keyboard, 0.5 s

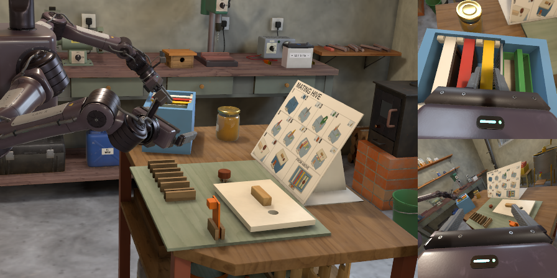R -66 420 1382, 42 15 90, 83 34 -44, 110. L -129 613 2342, 67 74 -2, -3 0 -100, 31. Base. Camera 792, 2 31 95, 100 -5 0

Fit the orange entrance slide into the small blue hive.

L> a29 r80 w1
